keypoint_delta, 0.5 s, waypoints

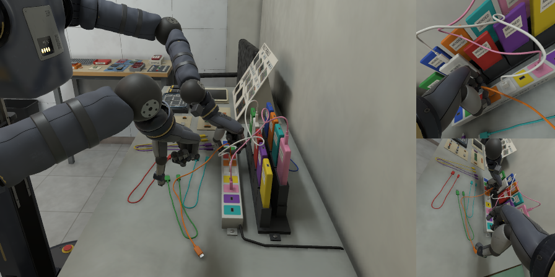R -71 352 567, 0 100 0, 46 0 89, 44, tips 15 7 120, 15 87 121, 6 44 74, -10 40 66, -22 39 59. L 73 464 846, 7 99 -8, -100 7 5, 0, tips 17 -38 107, 19 -53 109, 6 -45 63, -10 -43 56, -22 -42 51. Base. Camera 1265, 0 44 90, 100 -1 0

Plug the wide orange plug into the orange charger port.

R501500500500501500500501500t500500500m500500500r500500500l500500500 L500506500494501502503501502t505475482i506524480m500500500r500500500l500500500 B500500500
